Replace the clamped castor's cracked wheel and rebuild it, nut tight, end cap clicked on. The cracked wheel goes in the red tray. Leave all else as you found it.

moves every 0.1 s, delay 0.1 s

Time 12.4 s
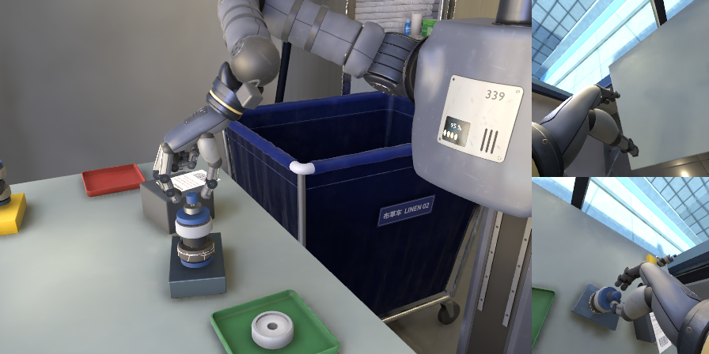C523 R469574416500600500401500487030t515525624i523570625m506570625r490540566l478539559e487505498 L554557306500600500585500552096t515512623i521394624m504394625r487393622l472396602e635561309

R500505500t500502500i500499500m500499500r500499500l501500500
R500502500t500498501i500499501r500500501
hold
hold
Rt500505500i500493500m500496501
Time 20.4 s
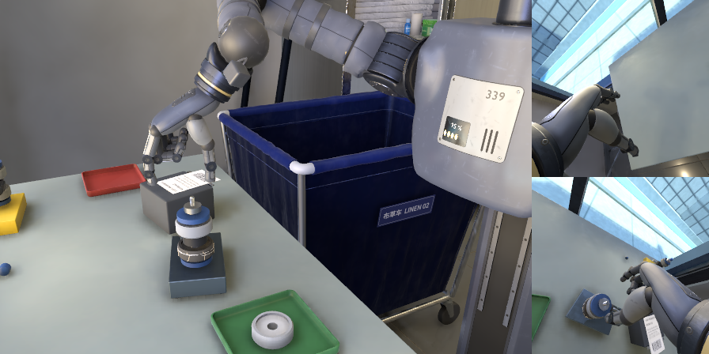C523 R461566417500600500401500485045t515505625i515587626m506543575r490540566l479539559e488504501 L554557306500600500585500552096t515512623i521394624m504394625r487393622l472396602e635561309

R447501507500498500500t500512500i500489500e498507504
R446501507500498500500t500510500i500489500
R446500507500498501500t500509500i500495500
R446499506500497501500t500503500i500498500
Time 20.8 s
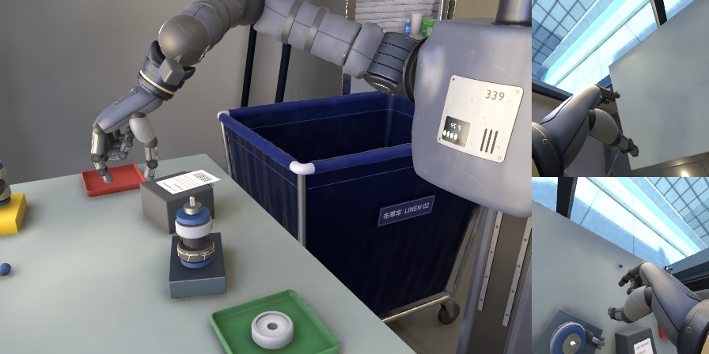C523 R441566420501600500401501483028t515516625i515575626m506543574r490540566l479539559e487506502 L554557306500600500585500552096t515512623i521394624m504394625r487393622l472396602e635561309

R445500506t500502499i500494499m500500499
R445500506499498501500i500497500m500501500e494508485
R445501507499497501500t500503499i500497499m500501500
R447504506500497501500t501509499i501493499m500500498r500500498l500501499
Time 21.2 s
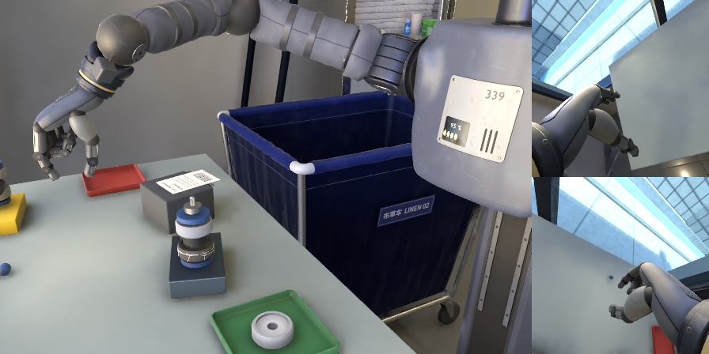C523 R415566423500600500402500479023t515520624i515571625m506544574r490540566l479539559e484512495 L554557306500600500585500552096t515512623i521394624m504394625r487393622l472396602e635561309

R449513506500498500500t500499500i499500500m500499500r500500501l500500501
R456525504500498500500t500503500i500496500m500499500r499500500l500501500
R469539503t500498501i500504501m500500501r500500501l500500501
R482549501e496527485
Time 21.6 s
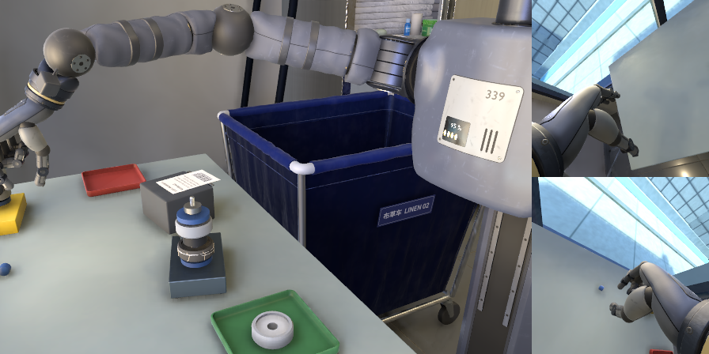C523 R397576425501600500403501476017t515523624i515568625m506543574r490540566l478539559e480522484 L554557306500600500585500552096t515512623i521394624m504394625r487393622l472396602e635561309

R493552500i500503500e498523492
R498548499
R500537499
R500525500
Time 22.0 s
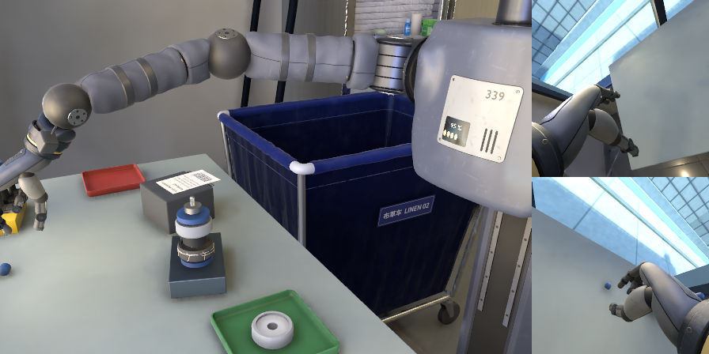C523 R395594425501600501403501476020t515522624i516571625m506543574r490540566l478539560e480530481 L554557306500600500585500552096t515512623i521394624m504394625r487393622l472396602e635561309

R501514500
R501507500
hold
hold
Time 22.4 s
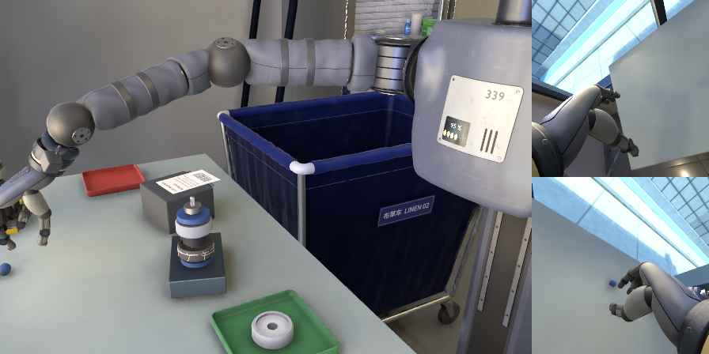C523 R395600425500600500403501476020t515522625i516571625m506543574r490540566l478539560e479534480 L554557306500600500585500552096t515512623i521394624m504394625r487393622l472396602e635561309

hold
hold
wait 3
R492502497499501505500t500502500
R484505494498503509500t500507499i500495499m500500499r500500499l500500499
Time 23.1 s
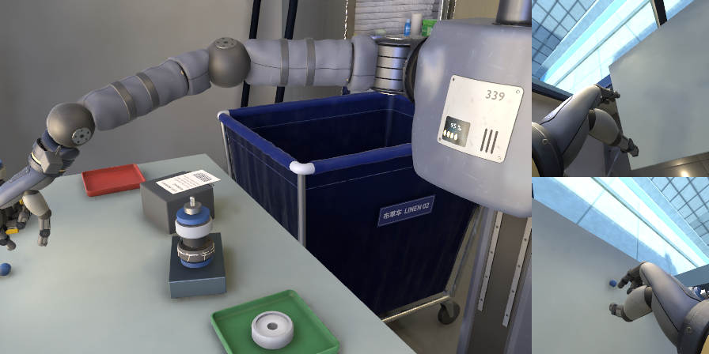C523 R393600425498600500403498477020t515523625i516571625m506543574r490540566l478539560e479534480 L554557306500600500585500552096t515512623i521394624m504394625r487393622l472396602e635561309

R479512493497504510500t500502500i500498500m500500501r499500500l501500500
R478518493498504510500t500504499i500497500m499500500r500500499
R485519495499503507500t500498500i500500501m500500501r500500501
R494516498
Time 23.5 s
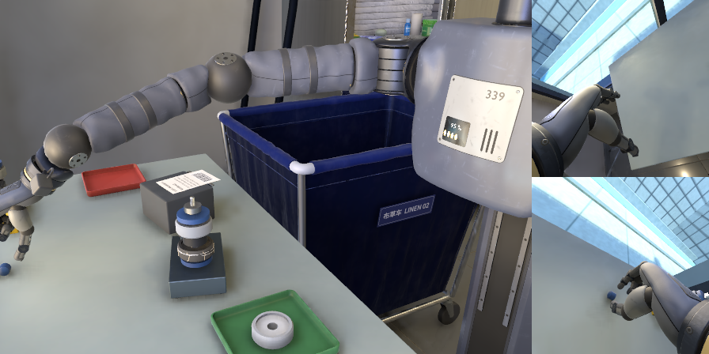C523 R385606422485599497403485482014t515527624i516568625m506543574r490540566l479539559e480542471 L554557306500600500585500552096t515512623i521394624m504394625r487393622l472396602e635561309

R499511500
R501507501
R500503500
hold
